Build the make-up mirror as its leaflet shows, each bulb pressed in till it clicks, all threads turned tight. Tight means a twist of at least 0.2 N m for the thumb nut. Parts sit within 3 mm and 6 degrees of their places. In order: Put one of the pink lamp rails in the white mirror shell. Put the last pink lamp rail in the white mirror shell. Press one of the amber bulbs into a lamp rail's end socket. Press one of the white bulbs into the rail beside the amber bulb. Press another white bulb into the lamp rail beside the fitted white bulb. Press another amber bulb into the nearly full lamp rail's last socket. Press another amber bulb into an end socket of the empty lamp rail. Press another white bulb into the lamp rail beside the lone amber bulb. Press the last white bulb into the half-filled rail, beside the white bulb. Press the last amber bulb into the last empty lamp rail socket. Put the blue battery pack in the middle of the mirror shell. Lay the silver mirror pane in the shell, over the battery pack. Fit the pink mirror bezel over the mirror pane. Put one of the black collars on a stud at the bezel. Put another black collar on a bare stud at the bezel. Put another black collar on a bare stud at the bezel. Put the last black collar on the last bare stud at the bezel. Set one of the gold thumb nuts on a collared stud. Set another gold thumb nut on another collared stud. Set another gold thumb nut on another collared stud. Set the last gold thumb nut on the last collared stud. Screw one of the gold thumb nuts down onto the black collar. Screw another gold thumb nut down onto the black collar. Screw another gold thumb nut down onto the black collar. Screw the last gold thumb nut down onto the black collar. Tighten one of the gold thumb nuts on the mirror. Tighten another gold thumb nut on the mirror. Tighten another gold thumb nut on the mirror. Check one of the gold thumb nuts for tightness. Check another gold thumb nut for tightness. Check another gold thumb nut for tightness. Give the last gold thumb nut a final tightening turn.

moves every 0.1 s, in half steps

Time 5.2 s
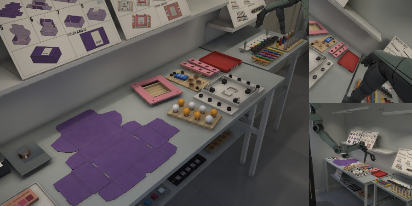C535 R641641616500600500430500571115t519487648i527625649m505626650r484626645e651605516

hold
Rm500498500
Ri497500500m500477498r500488501
Ri495500500m501448482r500451492
Ri493500499m502437455r502431465
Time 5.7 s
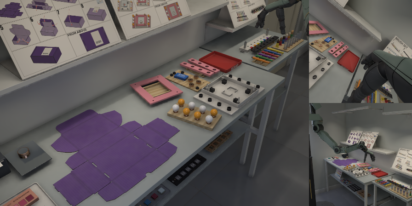C535 R641641616500600500430500571105t519487648i524625649m505597645r484605646e651605516

Rm502456451r503443438
Rm502482466r504475447
Rm501496487
Rm500498492r500500492
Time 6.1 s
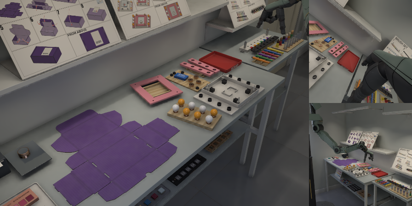C535 R641641616500600500430500571081t520487647i520621650m508553595r487549582e651605516

Ri500501500m500500495
R509498494500504500500t500503501i500497500m500500496
R525494485500508500500t500507501i500493500
R548490473500514500500t500510501i500491500
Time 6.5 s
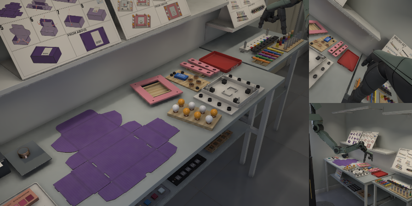C535 R643641614500600500432500573075t520490648i520616650m508553590r487549580e652607514

R569486460500522500500t500510500i500491500
R583484451500528500500t500510500i500490500
R589482448500530500500t500510500i500490500
R591482448498530500500t500511500i500490500
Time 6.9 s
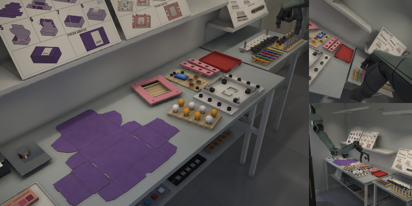C535 R661637605500600501447499585055t520504649i520604650m508553590r487549580e657614505

R591482448498530500500t500511500i500490500
R591482448498530500500t500511500i500489500
R593480449498530500500t500510500i500489500
R594482447498530500500t500510500i500494500
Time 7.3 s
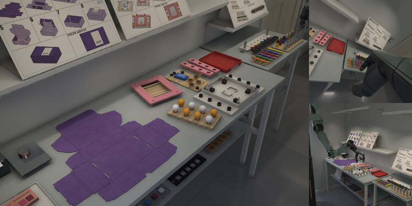C535 R681633594500600501468499595034t520518649i520590650m508552589r487549580e664617498

R591482448498530500500t500510500i500495500
R589482448498528500500t500501500i500496500
R585482451498528500500t501510498i502485497m500500498r500500497
R571486461498524500500t500501500i500498500m500500501r500500499
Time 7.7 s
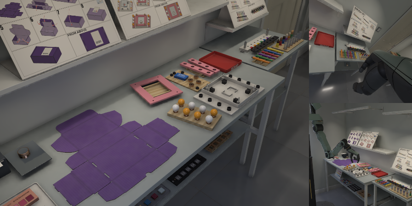C535 R701629583499600500490500599022t520526648i521582649m508552589r487549579e670619492

R552490471498516498500i499501500m500500501r500500501
R530494483498508498500t500508499i500495499m500500499r500500499
R509498494500504500500t499501500i499502500m500501500r500500501
Rm500500501
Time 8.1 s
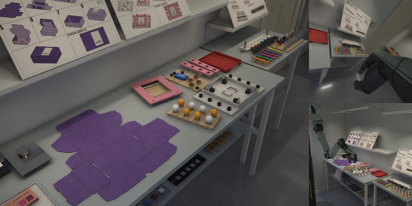C535 R708628578500600500498500600014t520532648i521578649m508552588r487549578e673619490

Rm500500501
hold
B500500501
B501500505
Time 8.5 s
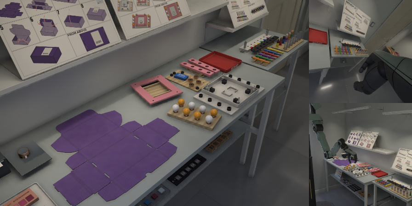C535 R708628579500600500498500600020t519529649i520583650m508553590r487548580e672619490

B501500510
B502500515
B503500519
B504500524
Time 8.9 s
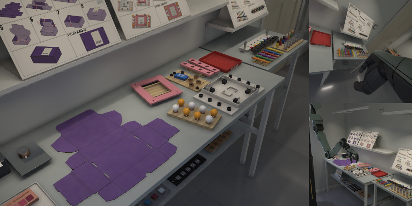C535 R700628582500600500493500600020t519528649i520583650m508553590r487548580e669619492

R498500502 B504500529
B504500533
B505500537
B506500541
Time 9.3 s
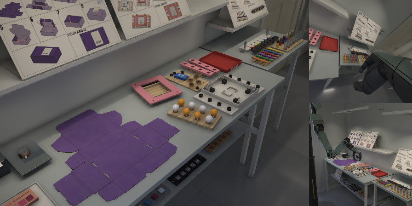C535 R682628588500600500483500599020t519528649i520583650m508553590r487548580e661619495

B507500545
B507500549
R498500500 B507500552
B508500555
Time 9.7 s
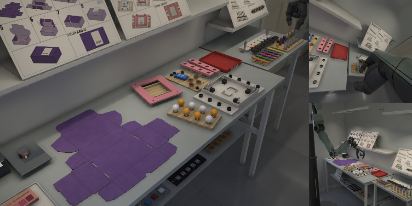C535 R655628593500600500468500595020t519528649i520583650m508553590r487548580e649619497

B509500558
R498498500 B509500561
B509501563
B509501566
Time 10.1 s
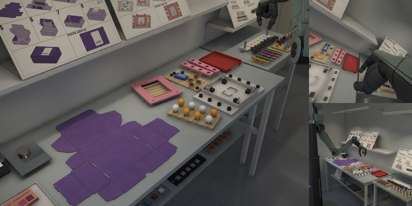C535 R620628593500600500451500587020t519528649i520583650m508553590r487548580e633619498

B510501566
R500500498 B510501567
B510501569
B510501570
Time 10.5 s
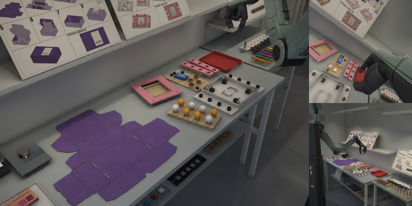C535 R583628585500600500434500575020t519528649i520583650m508553590r487548580e616619496

B510501570
B510501570
B510501570
B510501569
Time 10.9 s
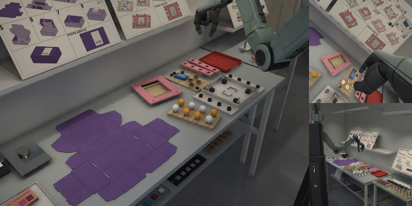C535 R547628570500600500419500559020t519528649i520583650m508553590r487548580e598619489

B510501569
B510501567
B510501566
B509501564
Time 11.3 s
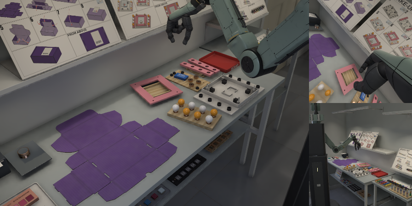C535 R517628548500600500409500541020t519528649i520583650m508553590r487548580e583619479

B509501562
B508501560
B508501557
B508501554
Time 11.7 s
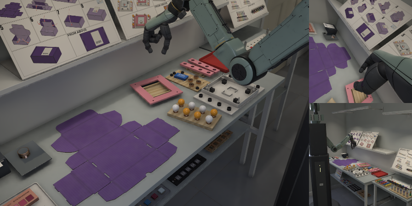C535 R495628524500600500403500524020t519528649i520583650m508553590r487548580e572619468

B507501550
B506501547
B506501543
B506501539
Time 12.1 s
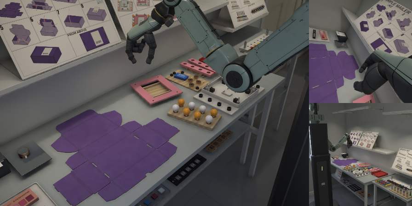C535 R481628503500600500400500510020t519528649i520583650m508553590r487548580e565619458

B505501535
B504500531
R502500502 B504500527
B503500523
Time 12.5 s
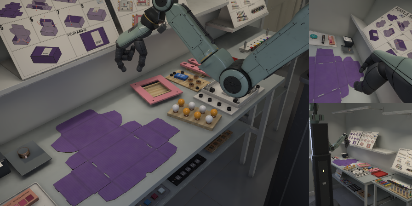C535 R473628488500600500400500501020t519528649i520583650m508553590r487548580e561619451

B502500518
R502498502 B502500514
B501500509
R500500500
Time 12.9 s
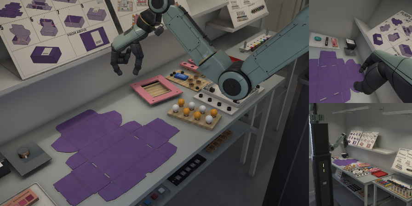C535 R471628483500600500400500497020t519528649i520583650m508553590r487548580e559619448

B496500501
B489500500
B480500500
B471500501
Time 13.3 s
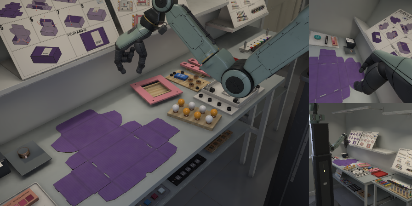C535 R475628488500600500400500498020t519528649i520583650m508553590r487548580e562619452

B463500502
B456500502
B451500502
B446500502
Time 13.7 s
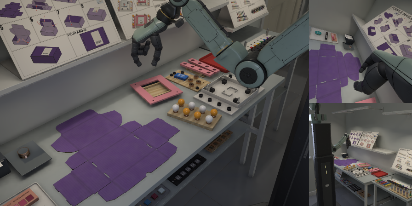C535 R489628502500600500400500498020t519528649i520583650m508553590r487548580e575619465

B442500501
B440500500
B439500500
B439500500
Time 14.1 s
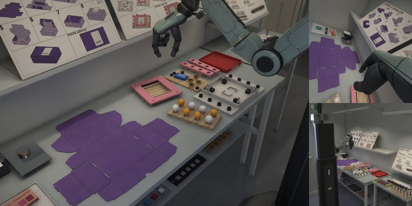C535 R508628521500600500400500498020t519528649i520583650m508553590r487548580e594619483

B441500499
B444500499
B448500500
B454500500
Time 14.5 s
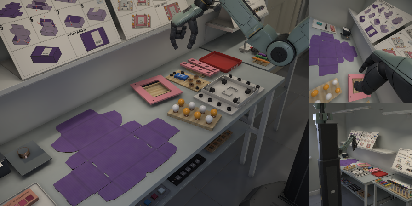C535 R525628538500600500400500498020t519528649i520583650m508553590r487548580e611619501

B460500499
B467500499
B476500500
B484500500
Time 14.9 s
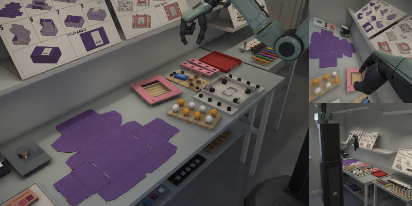C535 R535628548500600499400500498020t519528649i520583650m508553590r487548580e622619511

hold
hold
hold
hold
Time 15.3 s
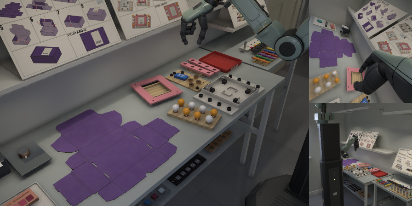C535 R534628547500600500400500498020t519528649i520583650m508553590r487548580e623619513

hold
hold
hold
hold
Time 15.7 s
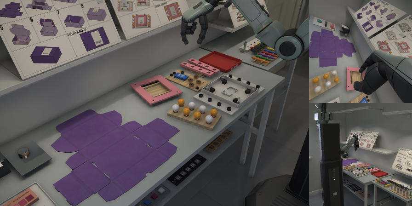C535 R535628548500600500400500498020t519528649i520583650m508553590r487548580e623619513

hold
R500504500
R502512500e500512500
R502522500e500524500
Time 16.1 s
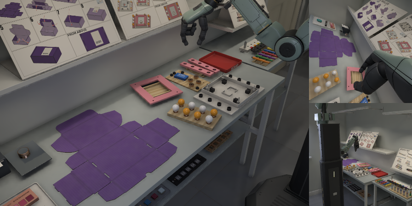C535 R535630548500600500400500498020t519528649i520583650m508553590r487548580e623620513

R500530500e498532502
R498536500e500538500
R500546500e502542498
R500552500e505544497
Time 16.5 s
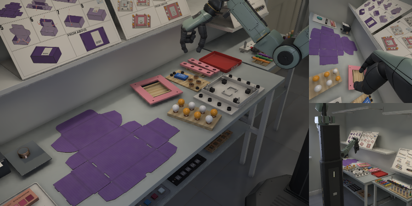C535 R535639548500600500400500498020t519528649i520583650m508553590r487548580e623628513

R500546500e502542498
R500538498e500540500
R500536498e500540500
R500540500e500540500
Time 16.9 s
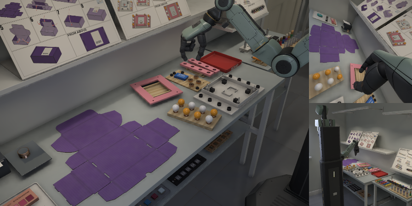C535 R535648548500600500400500498020t519528649i520583650m508553590r487548580e624637512

R500540500e500540500
R502540500e500540500
R502538500e500540500
R500540500e500540500
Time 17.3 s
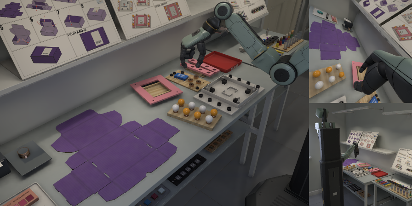C535 R535657548500600500400500498020t519528649i520583650m508553590r487548580e624646512

R500538500e500540500
R500540500e500540500
R500538500e500540500
R500540500e500540500
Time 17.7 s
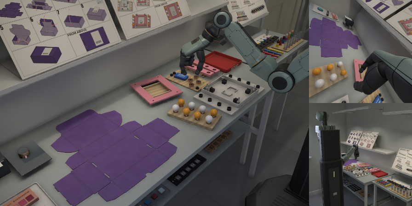C535 R535666548500600500400500498020t519528649i520583650m508553590r487548580e624655512

R500540500e500540500
R500540498e500540500
R500538498e500540500
R500540500e500540500
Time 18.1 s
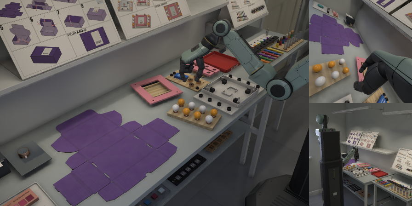C535 R535675548500600500400500498020t519528649i520583650m508553590r487548580e624664512

R500540500e500540500
R500538500e500540500
R500538500e500540500
R500536500e498540502
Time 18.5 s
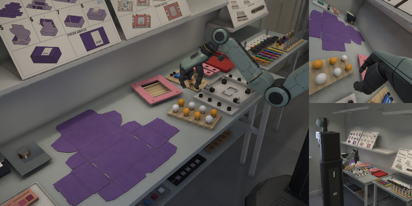C535 R535684548500600500400500498020t519528649i520583650m508553590r487548580e624672512

R500530500e495538503
R500522500e495530503
R500512500
hold
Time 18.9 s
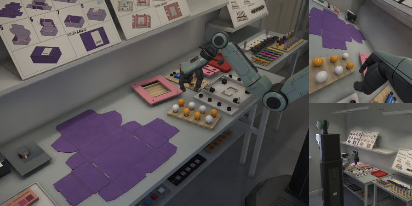C535 R535687548500600500400500498020t519528649i520583650m508553590r487548580e623679513

hold
hold
hold
R507502518500506500500
R515502540500512500500
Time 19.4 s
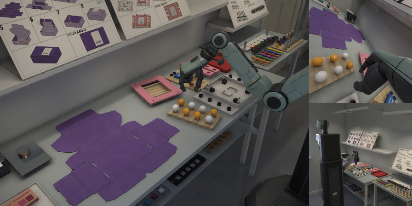C535 R535688550500600500400500500020t519528649i520583650m508553590r487548580e623678513

R522502567500518500500
R526502588500526500500
R529502601500530500500
R533502604502530500500
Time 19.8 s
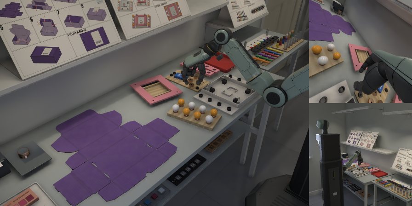C535 R540688568500600499402500517020t519528649i520583650m508553590r487548580e625677519

R535502605502532500500
R533502604502532500500
R532500606502532500500
R532502606502530500500
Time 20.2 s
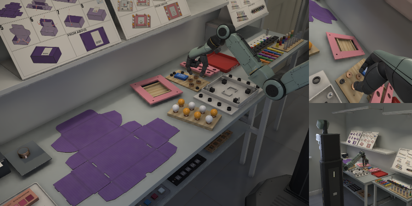C535 R547689591500600499409500540020t519528649i520583650m508553590r487548580e627673528

R532502606502530498500
R531502604502532498500
R529500601502532500500
R528500595502528500500
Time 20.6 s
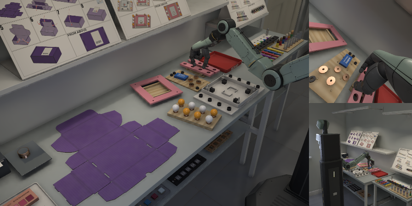C535 R554689614500600499420501561020t519528649i520583650m508553590r487548580e628666537

R524500574504522501500
R515500550504514501500
R508500524502508500500
hold
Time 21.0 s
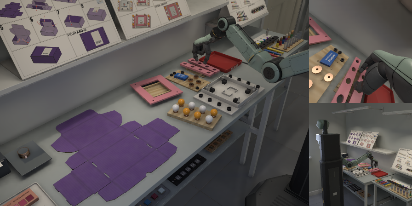C535 R558689626500600499428501570020t519528649i520583650m508553590r487548580e628662542

R498500500
hold
hold
hold
hold
